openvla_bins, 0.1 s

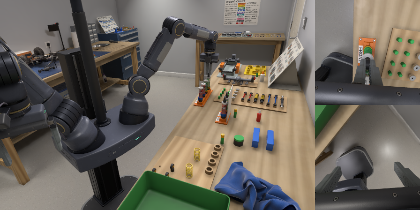R -320 124 543, 7 89 46, -91 24 -33, 110. L 331 -211 1350, 6 89 46, 89 16 -42, 7. Base. Camera 589, -7 -89 -45

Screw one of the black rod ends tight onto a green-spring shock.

128 128 128 128 128 128 255 128 128 128 130 164 146 0 128 128 128
